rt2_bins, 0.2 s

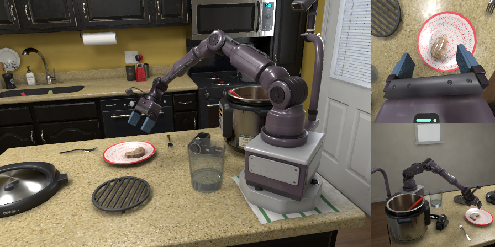R 540 61 1049, 15 61 -78, 97 -24 -1, 94. Camera -214 749 1420, 57 -75 -35, -80 -59 -4

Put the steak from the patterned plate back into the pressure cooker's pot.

0 130 129 125 129 127 129 0
